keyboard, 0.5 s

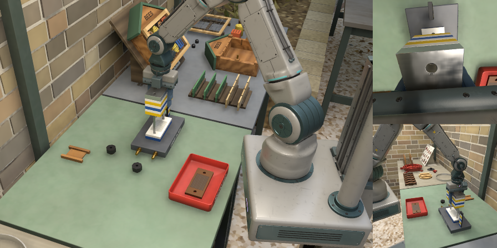R -55 790 1194, 0 100 0, 95 0 -30, 56. Base. Camera 944, 3 60 80, 100 -5 0

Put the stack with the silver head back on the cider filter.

> f14 x10
